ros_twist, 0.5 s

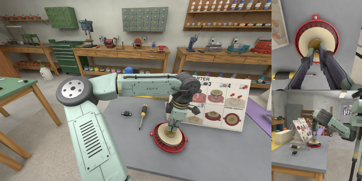R 581 -73 94, 0 0 -100, -100 -4 0, 14. Base. Camera 242 23 510, 80 22 -55, 26 -97 0

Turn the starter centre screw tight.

twist: {linear: {x: 0.000, y: 0.000, z: 0.000}, angular: {x: 0.00, y: 0.00, z: 0.00}}
gripper: {position: 0.005}
cmd_vel: {linear: {x: 0.000, y: 0.000}, angular: {z: 0.000}}
